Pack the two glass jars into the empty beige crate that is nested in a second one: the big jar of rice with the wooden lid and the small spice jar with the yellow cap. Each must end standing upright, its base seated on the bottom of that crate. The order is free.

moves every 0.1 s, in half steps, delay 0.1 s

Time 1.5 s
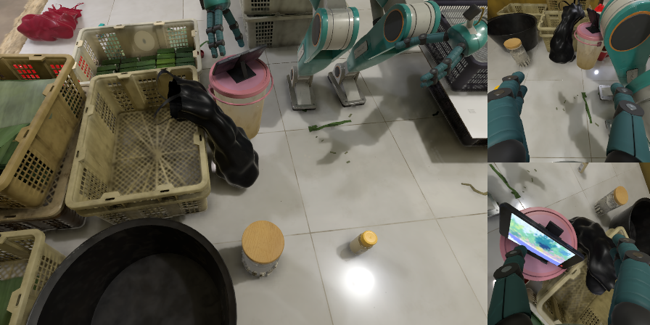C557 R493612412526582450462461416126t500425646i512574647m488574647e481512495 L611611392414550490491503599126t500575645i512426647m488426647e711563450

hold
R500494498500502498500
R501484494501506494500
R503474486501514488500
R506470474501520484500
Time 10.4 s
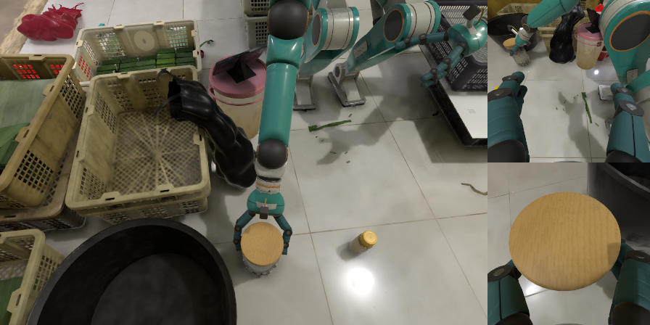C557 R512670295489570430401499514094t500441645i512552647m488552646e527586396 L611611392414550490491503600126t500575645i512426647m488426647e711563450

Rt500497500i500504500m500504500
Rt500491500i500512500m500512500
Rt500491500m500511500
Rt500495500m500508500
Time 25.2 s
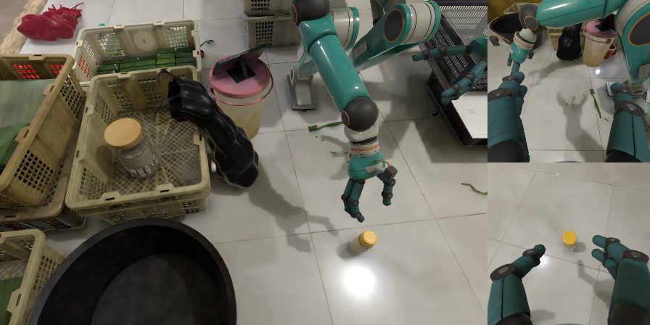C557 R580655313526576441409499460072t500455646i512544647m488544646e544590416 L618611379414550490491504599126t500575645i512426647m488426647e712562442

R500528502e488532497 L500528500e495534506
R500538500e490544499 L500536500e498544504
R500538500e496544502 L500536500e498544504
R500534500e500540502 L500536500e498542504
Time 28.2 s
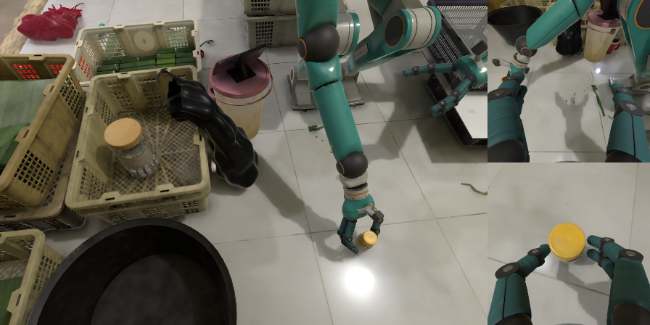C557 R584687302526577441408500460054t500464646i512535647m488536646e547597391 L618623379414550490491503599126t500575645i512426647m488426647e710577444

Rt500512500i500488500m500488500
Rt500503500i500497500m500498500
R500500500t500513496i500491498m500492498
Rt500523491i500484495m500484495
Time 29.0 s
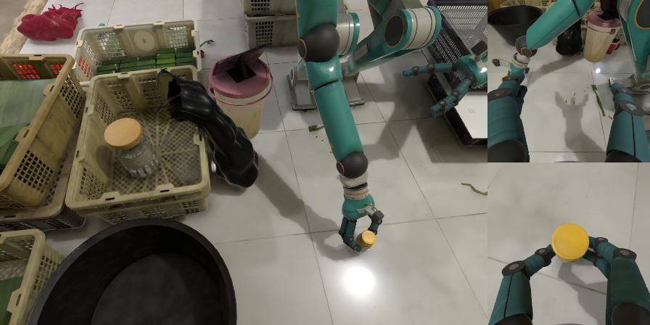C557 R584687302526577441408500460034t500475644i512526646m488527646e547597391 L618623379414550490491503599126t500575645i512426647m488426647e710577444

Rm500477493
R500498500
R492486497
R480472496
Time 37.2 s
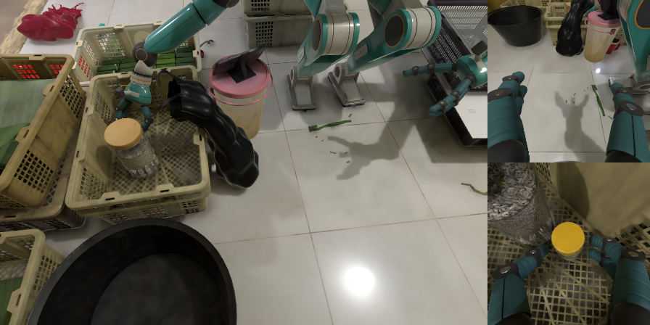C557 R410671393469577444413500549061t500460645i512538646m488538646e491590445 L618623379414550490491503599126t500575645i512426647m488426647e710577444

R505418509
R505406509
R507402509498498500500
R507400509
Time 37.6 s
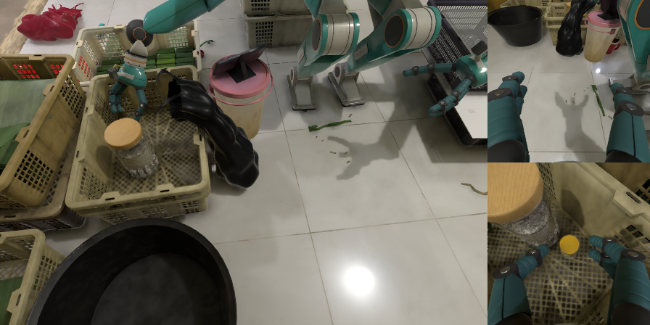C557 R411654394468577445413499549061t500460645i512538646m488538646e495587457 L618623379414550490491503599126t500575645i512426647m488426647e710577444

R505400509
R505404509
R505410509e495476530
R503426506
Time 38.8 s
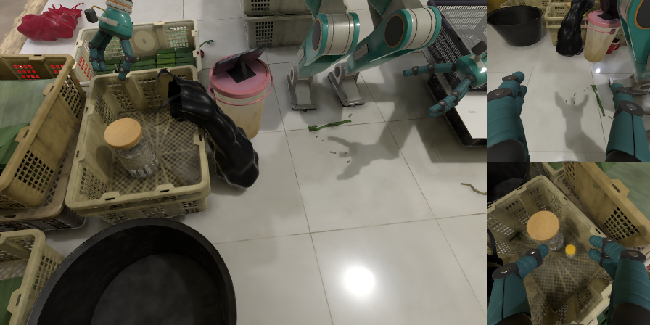C557 R413619398469577444412500548061t500460645i512538646m488538646e494578471 L618623379414550490491503599126t500575645i512426647m488426647e710577444

hold
hold
hold
hold
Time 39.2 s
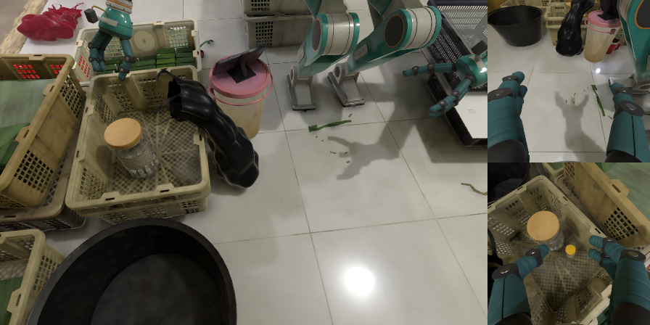C557 R413619398469576444412500548061t500460645i512538646m488538646e494578471 L618623379414550490491503599126t500575645i512426647m488426647e710577444

done
